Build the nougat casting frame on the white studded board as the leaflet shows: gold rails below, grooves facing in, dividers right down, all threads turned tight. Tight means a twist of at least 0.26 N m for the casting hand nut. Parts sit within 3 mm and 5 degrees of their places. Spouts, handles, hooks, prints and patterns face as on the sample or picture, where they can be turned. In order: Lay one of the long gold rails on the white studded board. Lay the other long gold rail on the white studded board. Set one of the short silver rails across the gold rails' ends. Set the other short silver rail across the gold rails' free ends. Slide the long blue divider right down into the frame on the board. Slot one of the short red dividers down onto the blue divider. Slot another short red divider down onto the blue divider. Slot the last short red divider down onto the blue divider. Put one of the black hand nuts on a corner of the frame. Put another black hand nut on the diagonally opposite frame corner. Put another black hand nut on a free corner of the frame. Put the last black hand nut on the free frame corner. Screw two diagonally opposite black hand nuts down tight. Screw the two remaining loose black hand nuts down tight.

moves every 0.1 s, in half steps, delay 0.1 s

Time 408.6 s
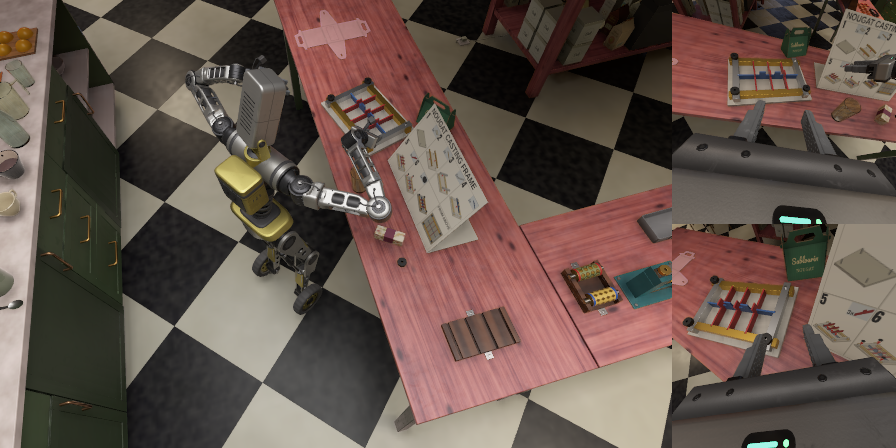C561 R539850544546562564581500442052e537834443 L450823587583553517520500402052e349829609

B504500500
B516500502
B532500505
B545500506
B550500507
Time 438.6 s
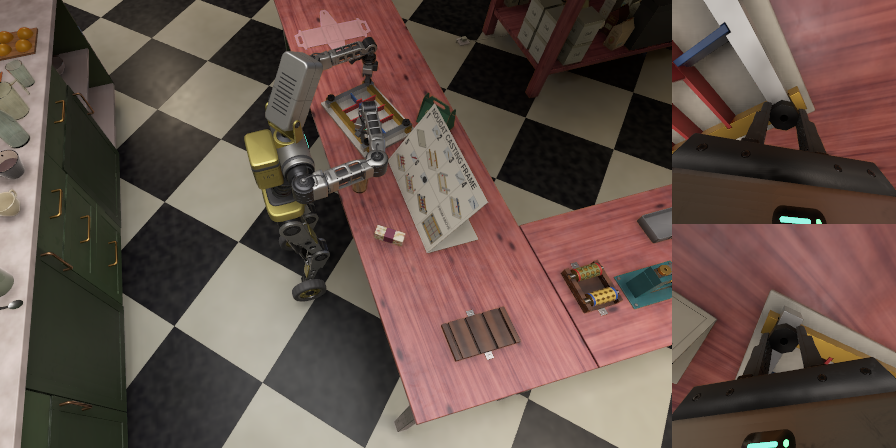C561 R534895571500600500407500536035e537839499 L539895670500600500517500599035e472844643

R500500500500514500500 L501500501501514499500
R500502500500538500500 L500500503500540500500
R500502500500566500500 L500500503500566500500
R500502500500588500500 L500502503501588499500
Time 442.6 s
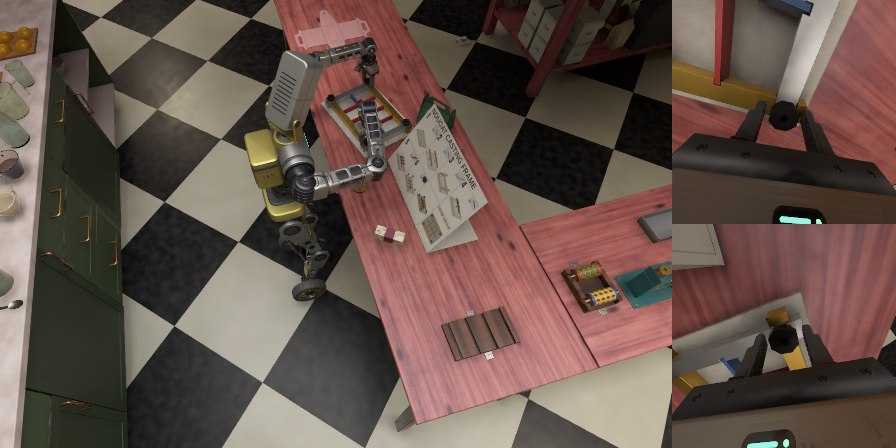C561 R534896571500600500409500459050e536848499 L539896670500600500442500581050e472842644

R501500501500448500500 L500500500500448500500
R500500500500422500500 L500500500500422500500
R500500500500406500500 L499500501500404500500
R500500500500398500500 L500500500500398500500
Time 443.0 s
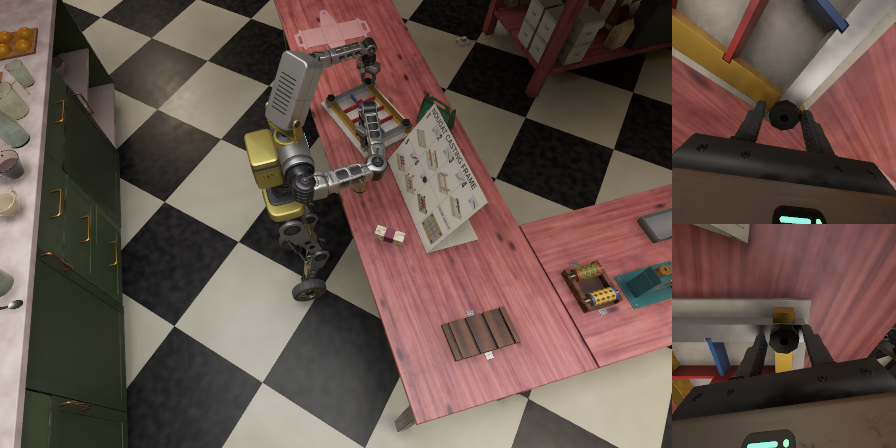C561 R534896571500600500441500419050e537846499 L539896670500600500409500541050e472842644

R500500500500396500500 L500500500500396500500
R500500500500396500500 L500500500500396500500
R500500500500396500500 L500500500500396500500
R500500500500394500500 L500500500500396500500
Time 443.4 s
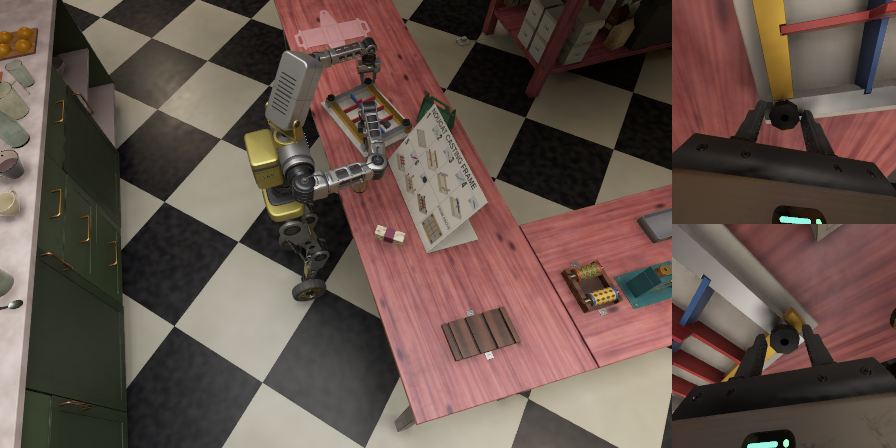C561 R534896571500600500514500401050e537844499 L539896670500600500406500466050e472843644

R500500500500394500500 L500500500500396500500
R500500500500396500500 L500500500500394500500
R500500500500396500500e500502500 L500500500500394500500
R500500500500396500500 L500500500500396500500
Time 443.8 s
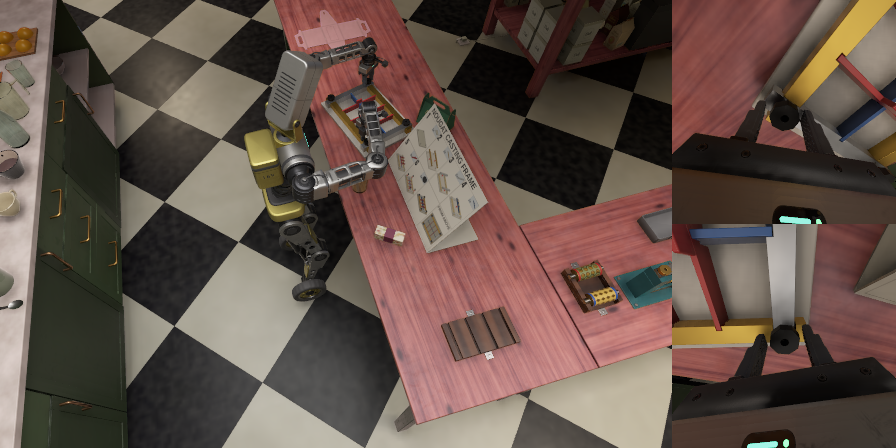C561 R534896571500600500580500440050e537843499 L539896670500600500457500409050e472843644

R500500500500396500500 L500500500500396500500
R500498500500396500500 L500500500500396500500
R500500500500396500500 L500500500500396500500
R500500500500396500500 L500500500500396500500
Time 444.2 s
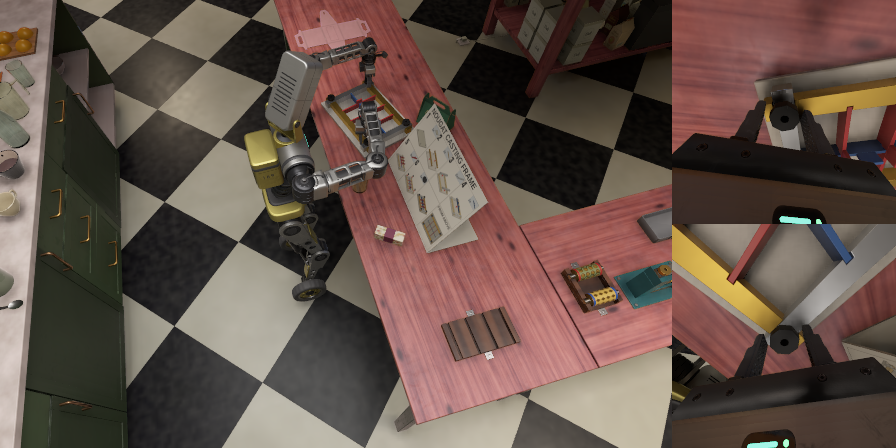C561 R534896571500600500599500512050e537842499 L539896670500600500532500405050e472844643

R500500500500394500500 L500500500500396500500
R500500500500394500500 L500500500500396500500e499492501
R500500500500396500500 L500500500500396500500
R500500500500396500500 L500498500500394500500
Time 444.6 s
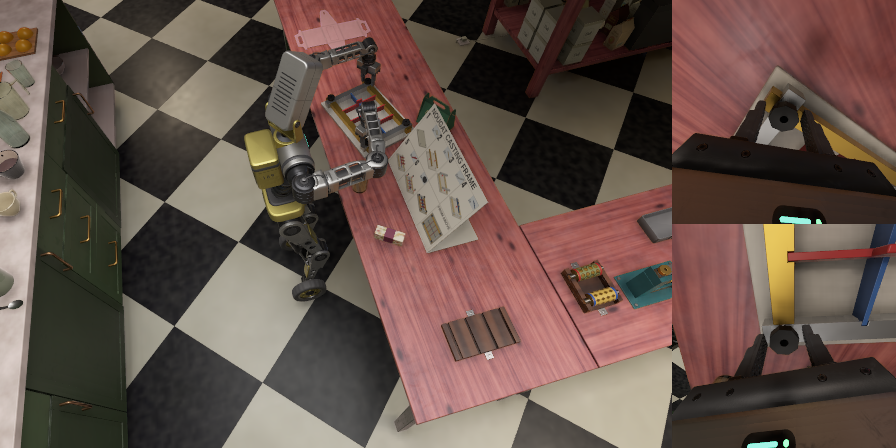C561 R534896571501600500562499578050e537841499 L539896670500600500589500455050e472843644

R500500500499396501500 L500500500500394500500
R500500500499396501500 L500500500500396500500
R500500500500396500500 L500500500500396500500
R500500500500396500500 L500500500500396500500
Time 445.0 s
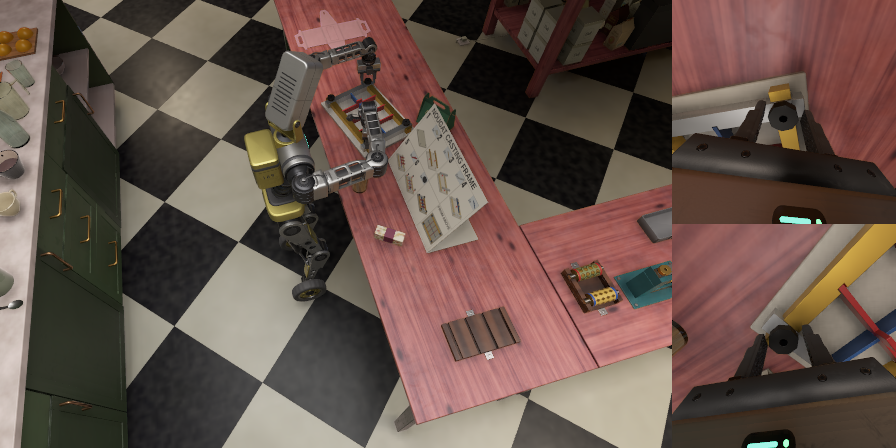C561 R534896571500600500490500599050e537841499 L539896670500600500595500531050e472844644

R500500500500396500500 L500500500500396500500
R500498500500396500500 L500500500500396500500
R500498500500398500500 L500500500500398500500
R500500500500412500500 L499500499500412500500
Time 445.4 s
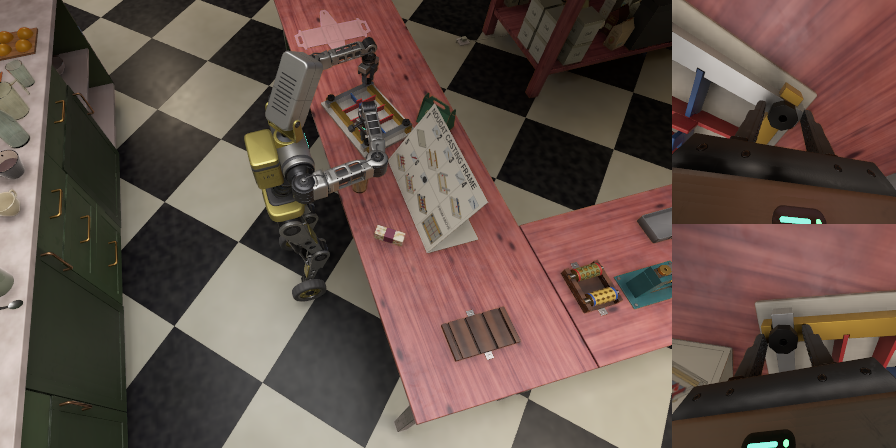C561 R534895571500600500424500565050e537840499 L539896670500600500547500588050e472844644

R500500500500432500500 L499500499500432500500
R500500500500462500500 L500500500500462500500
hold
hold
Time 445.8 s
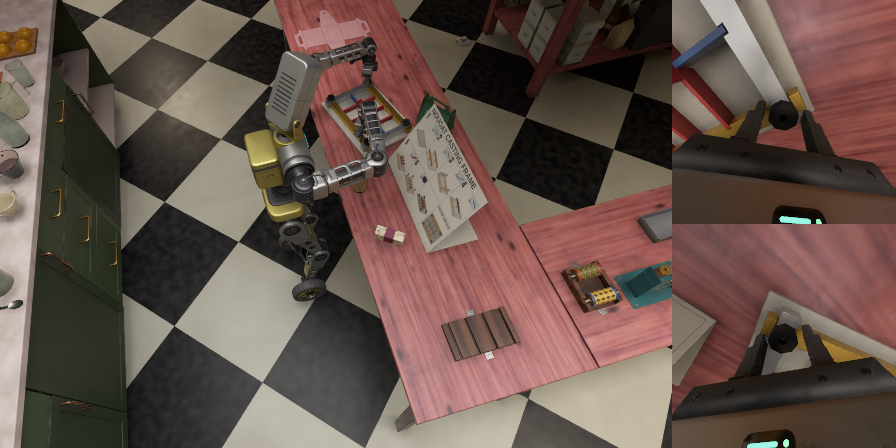C561 R534895571500600500407500537050e537840499 L539896670500600500517500599050e472845644

R500500500500500500460 L500500500500500500460
R500500500500500500460 L500500500500500500460
R499500501499500501465 L500500500500500500460
L500500503500500500490
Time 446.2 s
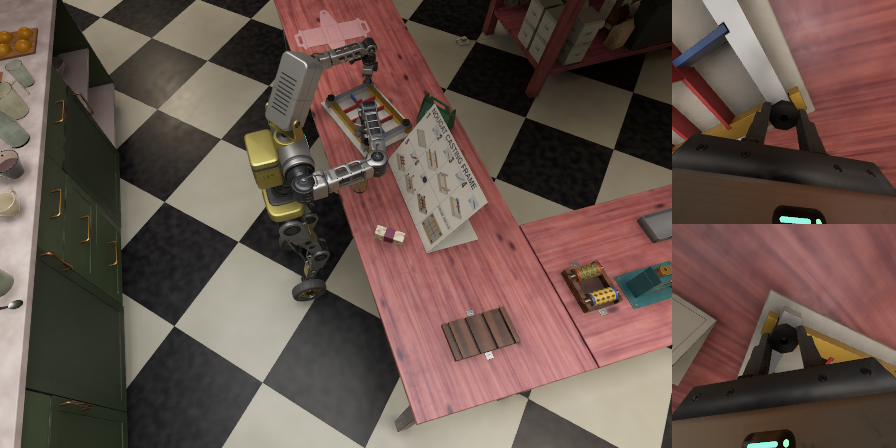C561 R534895571500600500407500537035e537840499 L539896670500600500517500599035e472845644

R500500500500504500500 L501500501500504500490
R500500500500528500500 L500500500500528500490
R500502500500556500500 L500500500500556500500
R500502500500582500500 L500500503500582500500
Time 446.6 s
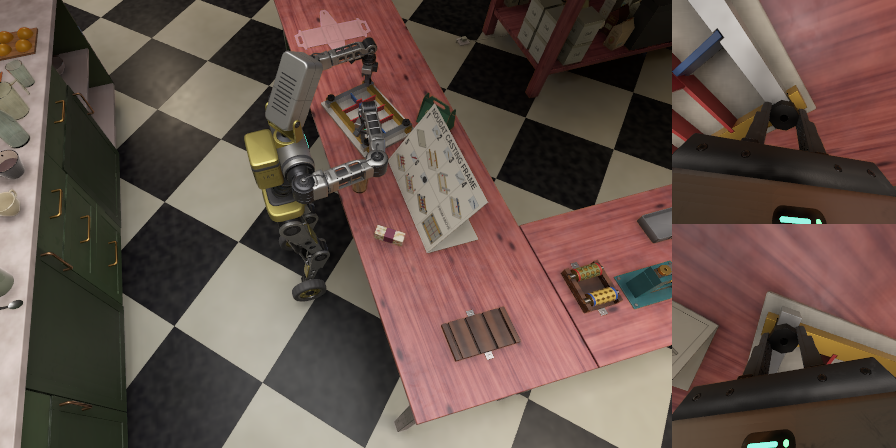C561 R534895571500600500417500555035e537840499 L539896670500600500537500593035e472844644

R499502501500602500500 L500502503500600500500
R499502501500610500500 L500502503500608500500
R499502501500612500500e499514501 L500502503500610500500
R499502501500612500500 L500502503500610500500
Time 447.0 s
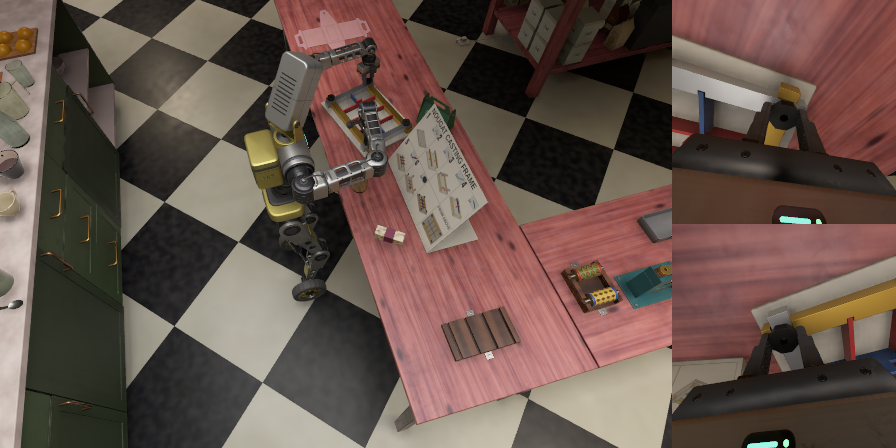C561 R534895571500600500480500598035e537841499 L539896670500600500591500541035e472844644

R499502501500612500500 L500502503500610500500
R499502501500612500500 L501502501500610500500
R499502501500612500500 L501502501500612500500
R499502501500612500500 L501502501500612500500
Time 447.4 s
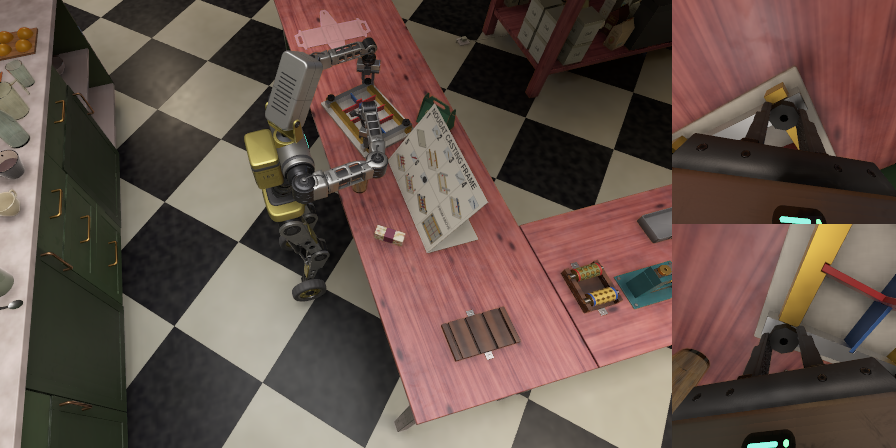C561 R534895571500600500559500581035e537842499 L539896670500600500592500461035e472843644

R500502503501612499500 L501502501500610500500
R500502503501612499500 L501502501500610500500
R500502503501612499500 L501502501500610500500
R500502503501612499500 L501502501500610500500
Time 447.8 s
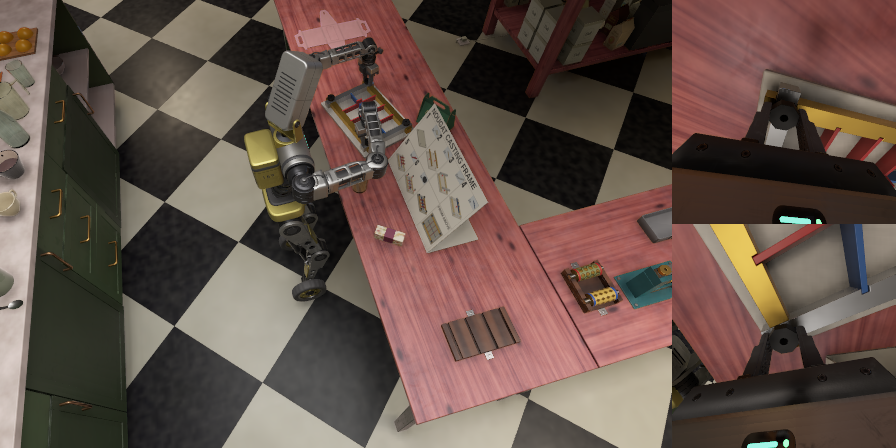C561 R534896571500600500599500511035e537843499 L538896670500600500535500406035e472843644

R500502503501612499500 L501502501500610500500
R500502503500610500500 L501502501500612500500
R500502503500610500500 L501502501500612500500
R500502503499612499500 L501502501500610500500
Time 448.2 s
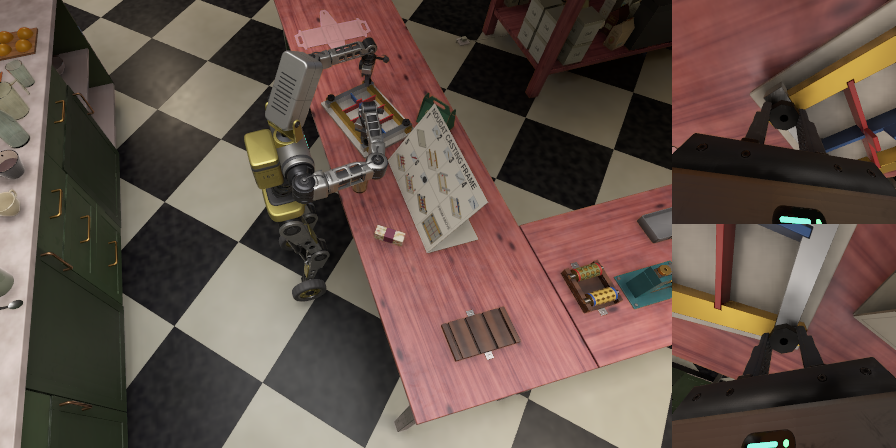C561 R534896571500600500576500435035e537844499 L538896670500600500455500410035e472843644

R501502501499612499500 L501502501500610500500
R501502501499612499500 L501502501500610500500
R501502501499612499500 L501502501500610500500
R501502501499612499500 L501502501500612500500
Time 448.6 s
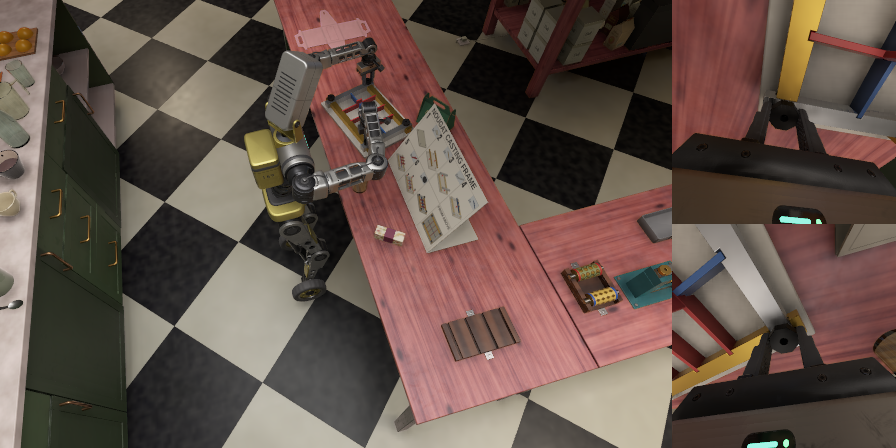C561 R534896571500600500503500400035e537845499 L539896670500600500404500471035e472842644

R501502501499610499500 L501502501500608500500
R501502501499594499500 L500502500500592500500
R501502501500572500500 L500502500500572500500
R501502501500542500500 L500502500500542500500
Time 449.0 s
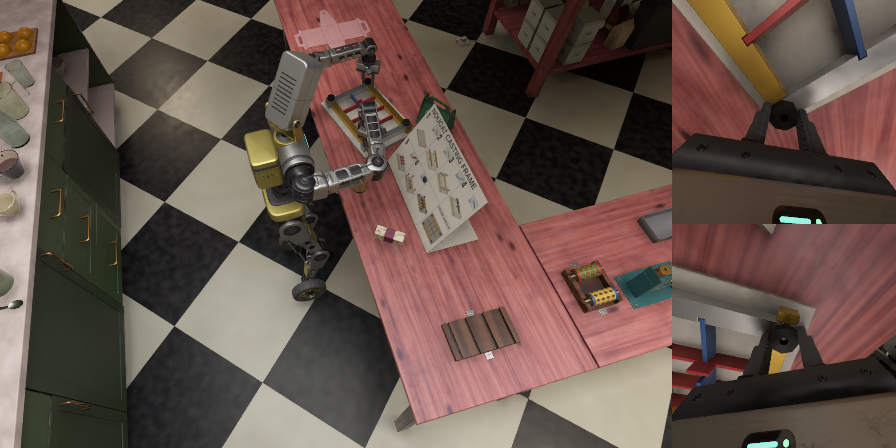C561 R534896571500600500439500421035e537846499 L539896670500600500407500537035e472842644

hold
hold
hold
R501502501500500500515 L500502500500500500515
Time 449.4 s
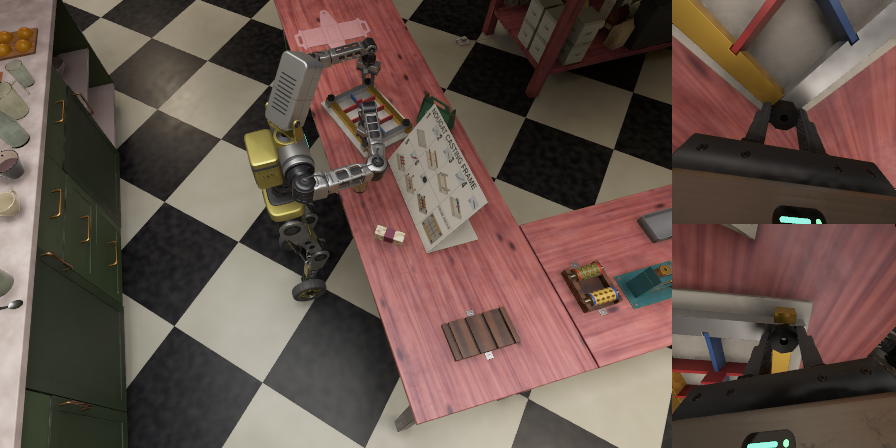C561 R534896571500600500434500425035e537847499 L539896670500600500410500543035e472842644

hold
R500502500
hold
R499500499499486499500 L500500500500486500500
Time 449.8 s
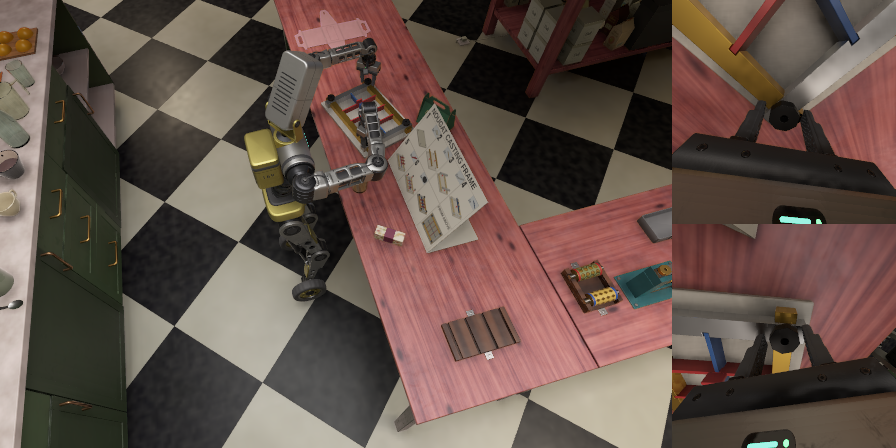C561 R534896571500600500434500425050e536847499 L539896670500600500410500544050e471842644

R500500500499460499500 L501500501500460500500
R500500500500434500500 L501500501500434500500
R501500499500412500500 L500500500500414500500
R501498499500400500500 L499500499500402500500
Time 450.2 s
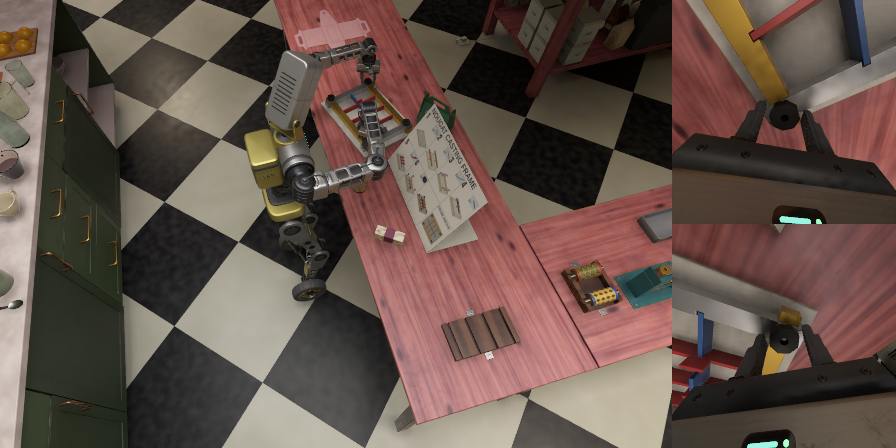C561 R534896571500600500473500404050e537846499 L539896670500600500400500501050e472843644

R500498500499396501500 L500500500500396500500
R500500500499396501500 L499500501500394500500
R499500501500396500500 L500500500500396500500
R500500500500396500500 L500500500500396500500
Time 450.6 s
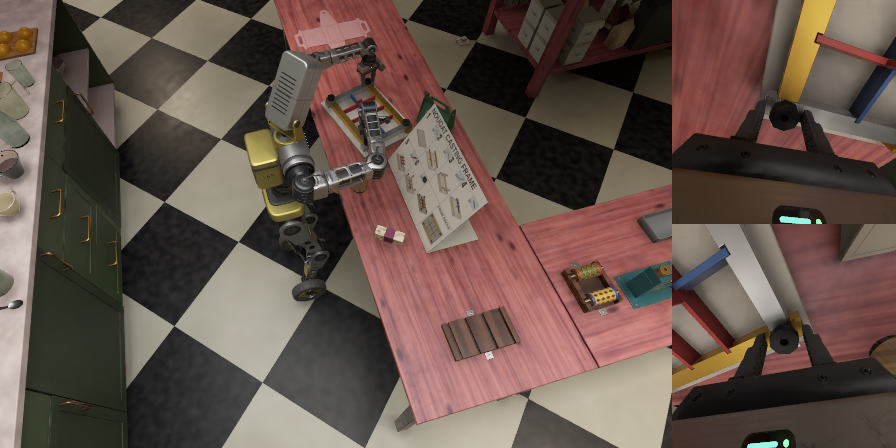C561 R534896571500600500547500412050e537844499 L539896670500600500428500431050e472843644

R500500500500396500500 L500498500500396500500
R501500501500396500500 L500500500500396500500
R500500500500396500500e500504500 L500500500501396499500
R500500500501396501500 L500500500501396499500
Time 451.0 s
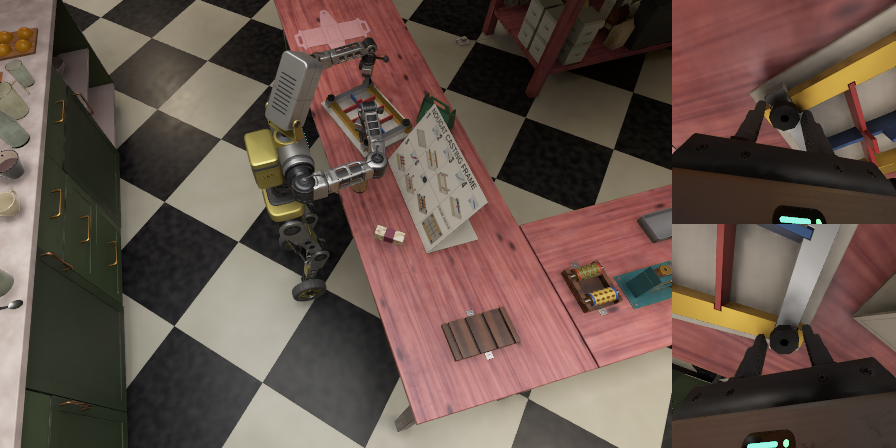C561 R534896571501600500595499470050e537843499 L539896670500600500496500400050e472844644

R500500500501396501500 L500500500500396500500
R500500500500396500500 L501500499500396500500
R500500500500396500500 L501500499500396500500
R500500500500396500500 L500500500500396500500
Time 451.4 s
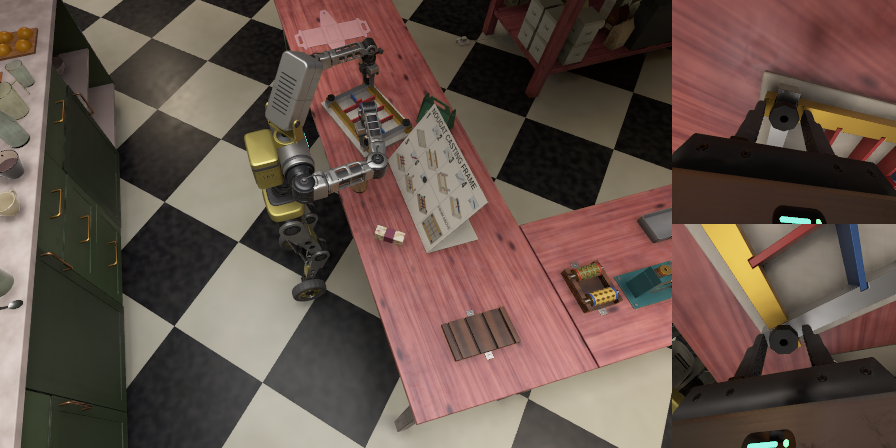C561 R534896571500600500589500545050e537842499 L539896670500600500567500426050e471844644

R500500500500396500500 L500500500500396500500
R500500500500396500500 L500500500500396500500
R500500500500396500500 L500500500500396500500
R500500500500396500500 L500500500500396500500
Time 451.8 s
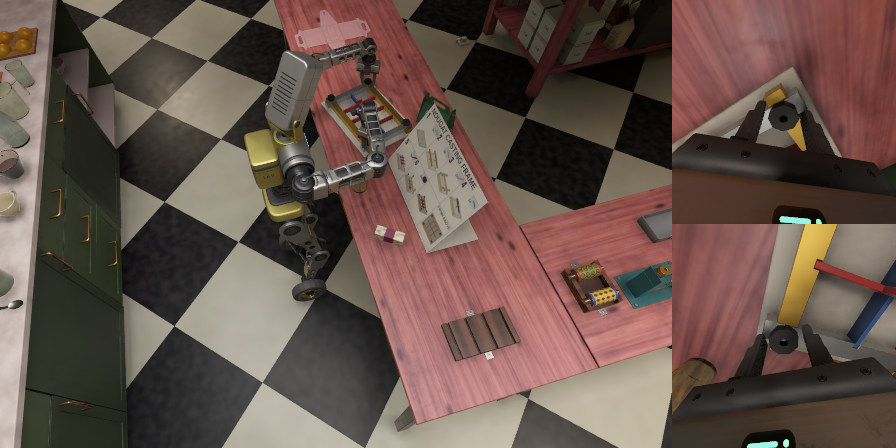C561 R534896571500600500533500594050e537841499 L539896670500600500600500494050e472845643

R500500500500396500500 L500500500500396500500
R500500500500396500500 L500500500500396500500e499492501
R500500500500396500500 L500498500500394500500
R500498500500404500500 L499498501500404500500
